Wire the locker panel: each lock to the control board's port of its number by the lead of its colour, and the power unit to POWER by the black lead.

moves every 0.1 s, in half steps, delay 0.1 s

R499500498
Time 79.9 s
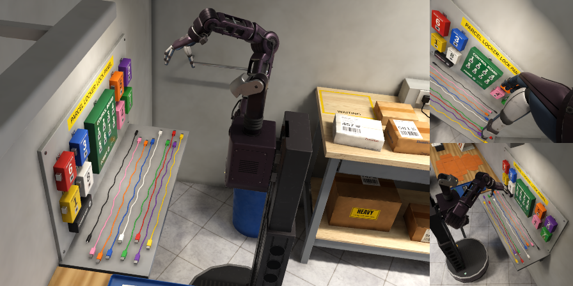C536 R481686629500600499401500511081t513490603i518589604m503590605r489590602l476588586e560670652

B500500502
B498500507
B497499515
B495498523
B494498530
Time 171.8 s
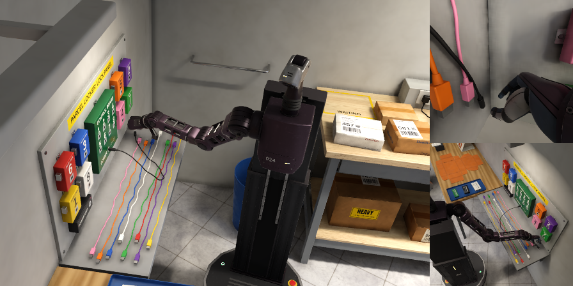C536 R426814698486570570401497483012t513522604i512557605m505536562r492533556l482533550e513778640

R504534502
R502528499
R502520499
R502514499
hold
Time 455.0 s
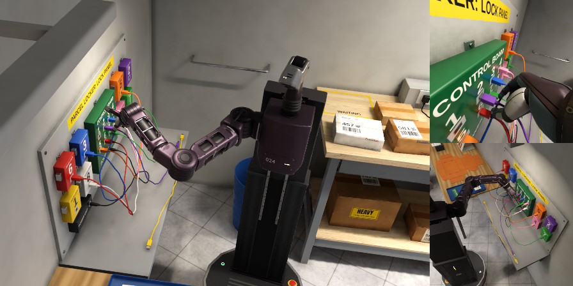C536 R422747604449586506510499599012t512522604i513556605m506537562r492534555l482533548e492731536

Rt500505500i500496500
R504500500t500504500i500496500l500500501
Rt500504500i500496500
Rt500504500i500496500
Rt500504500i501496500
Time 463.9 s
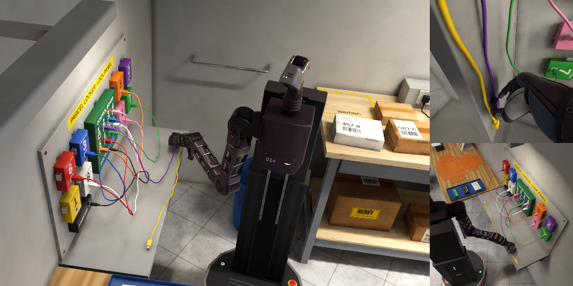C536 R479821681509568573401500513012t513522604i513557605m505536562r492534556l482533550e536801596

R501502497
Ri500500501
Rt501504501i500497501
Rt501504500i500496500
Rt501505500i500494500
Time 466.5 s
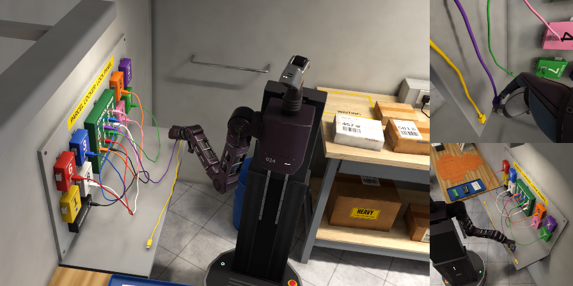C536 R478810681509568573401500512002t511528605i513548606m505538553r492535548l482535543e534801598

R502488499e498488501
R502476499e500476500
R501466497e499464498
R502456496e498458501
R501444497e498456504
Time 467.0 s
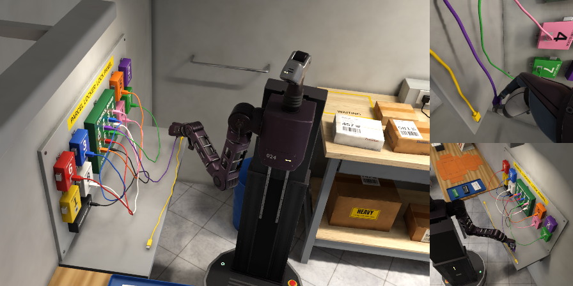C536 R478803681509568573401500512002t511528605i513548606m505538553r492535548l482535543e534794598

R502444499e496456505
R502452499e497458502
R501458497e500458500
R502458496e500458500
R502460496e500458500
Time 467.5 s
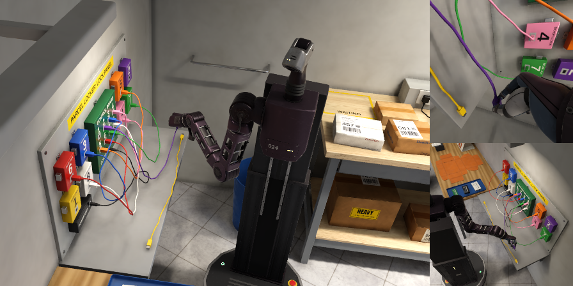C536 R478791681509568573401500512002t511528605i513548606m505538553r492535548l482535543e534783598

R502458499e500458500
R501456497e498456501
R501454497e498456501
R501458497e499456498
R503456498e498456501
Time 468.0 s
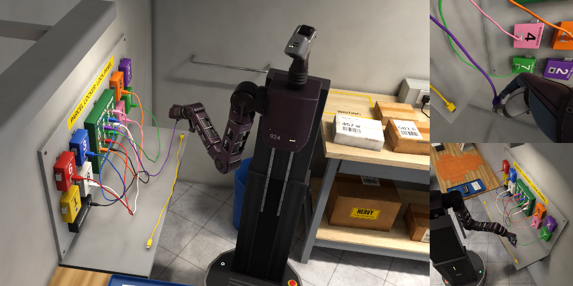C536 R478780681509568573401500512002t511528605i513548606m505538553r492535548l482535543e534772598

R503456498e500458500
R501456497e498458501
R501456497e498458501
R501458497e498458501
R502460499e499458498
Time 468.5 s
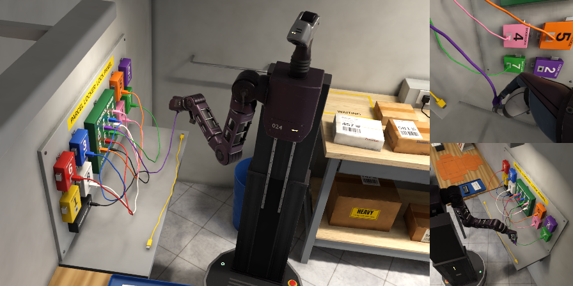C536 R478769681509568573401500512002t511528605i513548606m505538553r492535548l482535543e534761598

R503468498e501458497
R502480496e502468496
Re501486497
hold
hold
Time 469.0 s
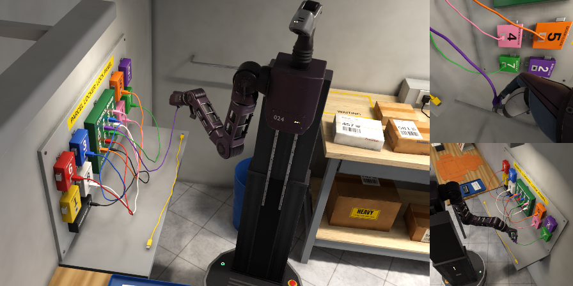C536 R479765681509568573401500512002t511528605i513548606m505538553r492535548l482535543e534755598

hold
hold
R498494501502496499500
R494492501504494495500
R489490505510490489500
R484486508514486484500
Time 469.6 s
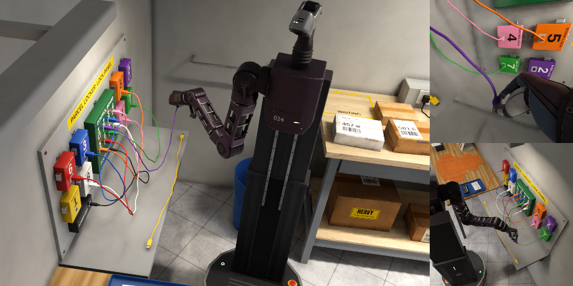C536 R477764682508566574400502510002t511528605i513548606m505538553r492535548l482535543e534755600

R479482511518480479500
R477480512520478476500
R475480513521476473500
R475480513520476476500
R479480515520476476500
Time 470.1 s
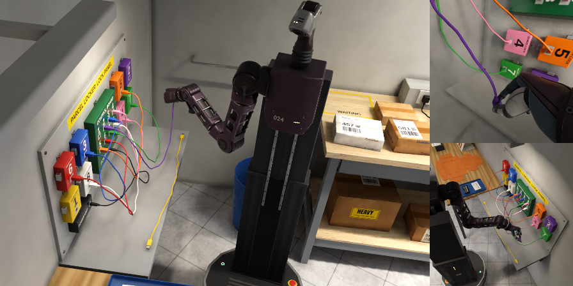C536 R471759686506551586403522493002t511528605i513548606m505538553r492535548l482535543e536754611

R481480519522476475500e502488546
R484478524522476475500
R488478526520476476500
R491478527520478476500
R492478529522478475500
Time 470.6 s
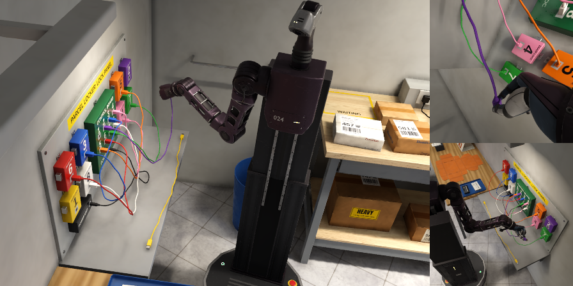C536 R466754693496534594413546480002t511528605i513548606m505538553r492535548l482535543e538750624

R490476530522476475500
R490478530519476474500
R490478530519476474500
R492478529522476475500e505470546
R491478527522476475500
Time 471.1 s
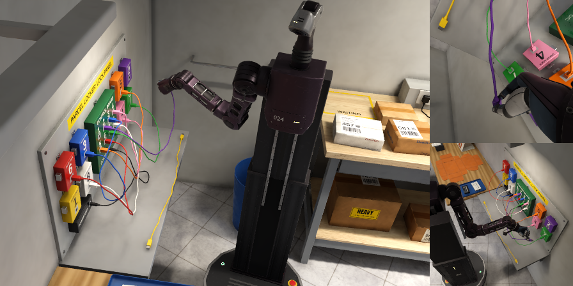C536 R463748701482519597432568474002t511528605i513548606m505538553r492535548l482535543e540742638

R489480521520478476500
R486484511520478476500
R482488502522476475500
R480494491521476473500
R477496482519478474500
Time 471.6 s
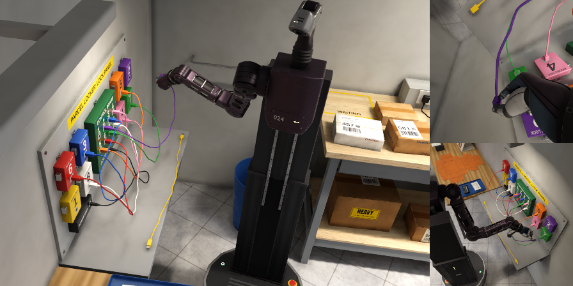C536 R458744705465507593455586477002t511528605i513548606m505538553r492535548l482535543e541735647

R475498478519478474500
R475498478519478474500
R475500478521476473500e488486515
R475498478521476473500
R475498478520478476500
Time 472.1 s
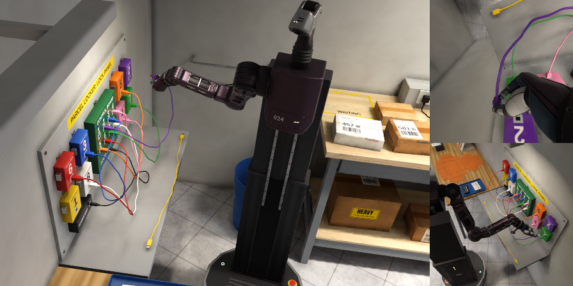C536 R451744700447501585481597487002t511528605i513549606m505538553r492535548l482535543e539731651

R473498479518480477500
R466498483514484482500
R460498489510488486500
R456498494506492491500
R456498497
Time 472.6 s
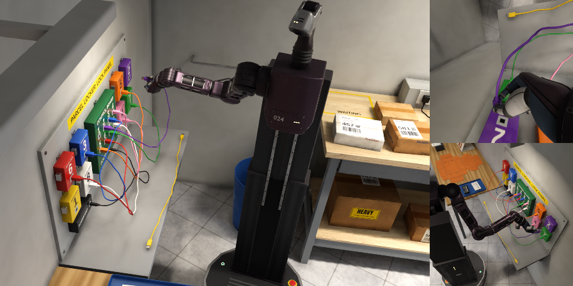C536 R441744697436500576499600499002t511528605i513549606m505538553r492535548l482535543e532726654

R464498499
R476498499
R489498497
R496498498
hold
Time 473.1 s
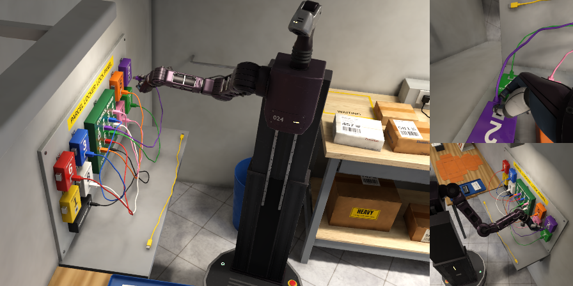C536 R434744697435501576500600499002t511528605i513549606m505538553r492535548l482535543e526725654

R501498497
hold
hold
hold
R502498496502500499500
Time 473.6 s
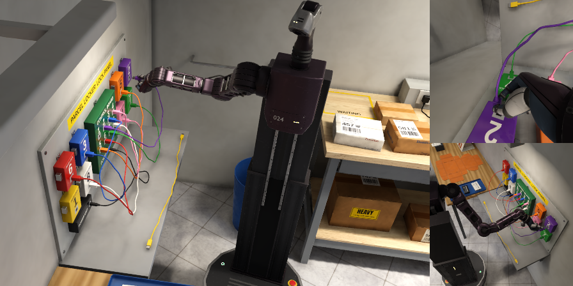C536 R434744697435501576500600499002t511528605i513549606m505538553r492535548l482535543e525724654

hold
hold
R496498498498498501500
R493500500495496503500
R488500500495494503500
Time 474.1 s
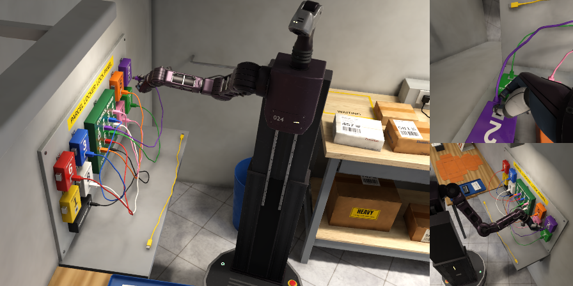C536 R433744697434501575500600499002t511528605i513549606m505538553r492535548l482535543e525724654

R486502500495496503500e485500495
R485500498
R486500497498498501500
R490496499
R493496500
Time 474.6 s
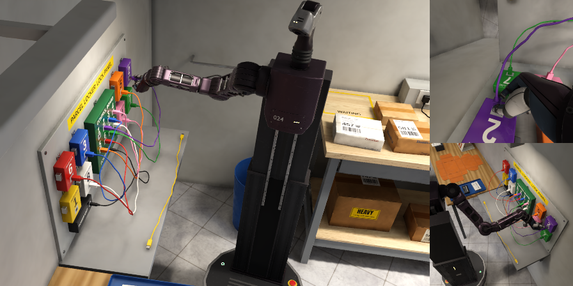C536 R429745698432502573498600495002t512528605i513548606m505538553r492535548l482535543e522724653

hold
Rt500513495r499501499l500501499
hold
hold
hold
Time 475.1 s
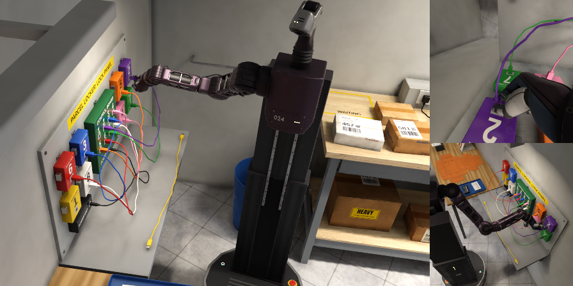C536 R429744698432502573498600495002t512528605i513549606m505538553r491536547l482536542e521723653

hold
hold
hold
R495496496
R493496497t502522492i504477490m500500501r500500501l500499501
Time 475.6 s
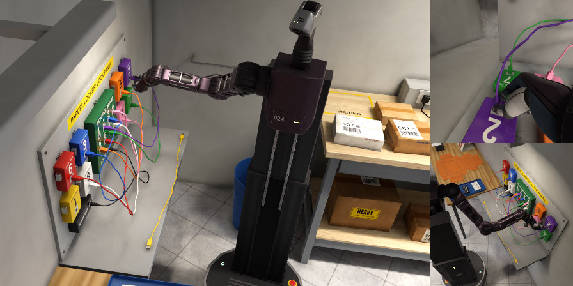C536 R429744698432502573498600495002t512528605i513549606m505538553r491536547l482536542e521723653

R491496496t504534483i507466479
R486496497t506539477i509462473
R478494499t506539477i508462473
R472492501m500500499r500500499
R469492500
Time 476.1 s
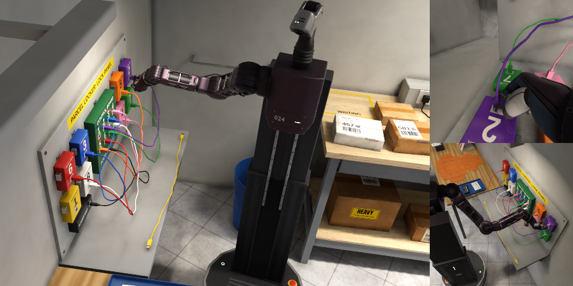C536 R427744698433503574498600495000t512530604i514548606m505538554r491536548l481535543e519722653

R465492501
R461492501
R463494502
hold
hold
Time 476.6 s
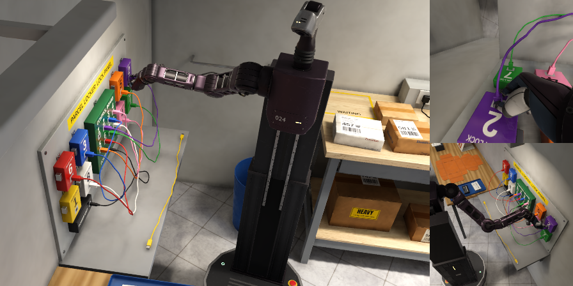C536 R425743699433503574499600495000t514535603i514553607m505538553r491536547l481535543e515721653

hold
hold
R482498497t501518492i503474490
R492498495t500499500i500499500
R507498489t500498500i499502500
R528498480t499496500i499504500e533518500
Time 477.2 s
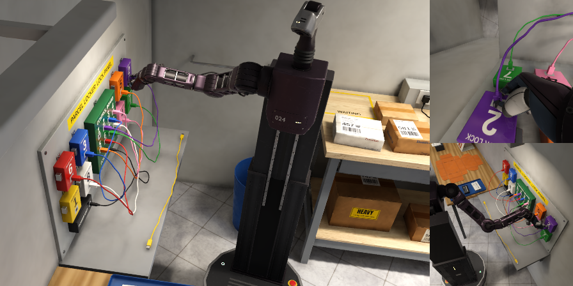C536 R425743698432503573499600495000t515534603i515555607m505538553r491536547l481535543e517721653

R552496470t499492500i499506498m500499502r500500501l500500501e549526500
R570494466t498490501i499503499m500499506r500500503l501499503
R580494469t498492501i499500499m500498506r500499504
R587498477i499498499m500500505r500498505l501498503
R594500481i499498499m500500504l501498503e588516497
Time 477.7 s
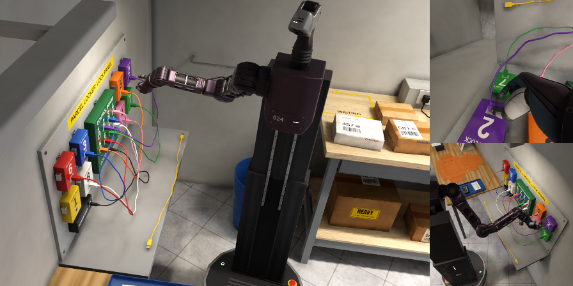C536 R439742691432502573498600495012t513523604i513559606m505536558r491535551l482534546e534727654

R600500483i500498500m500500502r500500502e594514491
R595502479496504500500m500500502r500500502e586512487
R584502472491506501500i500499500e570510484
R560508460483510503500l500501501
R536512452477512505500r500500501
